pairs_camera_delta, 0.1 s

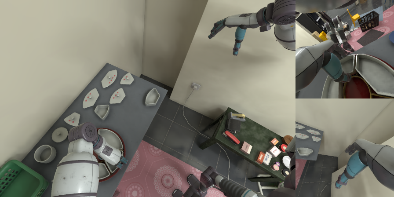R 362 -264 736, -7 48 87, -63 -70 34, 119, tips 21 -14 152, 30 130 154, 6 130 155. L -175 310 785, -6 49 87, -92 -37 14, 71, tips 21 -12 153, 34 -104 155, 9 -104 155. Base. Camera 898, 7 -48 -87

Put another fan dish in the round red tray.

R: position x=+0 y=+0 z=+0 thumb thumb_x=+0 thumb_y=+0 thumb_z=+0 | L: position x=+0 y=+0 z=-1 rotation rx=+0.1 ry=+0.0 rz=+0.0 grip=+1 thumb thumb_x=+0 thumb_y=+1 thumb_z=+0 index index_x=+0 index_y=-1 index_z=+0 middle middle_x=+0 middle_y=-1 middle_z=+0 | base forward=+0 left=+0 turn_left=+0.0
